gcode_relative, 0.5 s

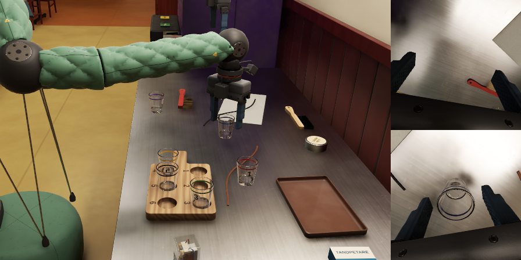R 705 -616 49, 0 0 -100, 61 -80 0, 72. L 816 -165 208, 0 0 -100, 0 -100 0, 110. Camera 337 -1609 516, 25 87 -43, 97 -26 3

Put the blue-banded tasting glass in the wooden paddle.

T1 G91 G1 X0.3 Y0.9 Z-4.5 A-0.1 B-0.2 C0.1 S36.8
T2 G91 G1 X0.2 Y0.0 Z-0.2
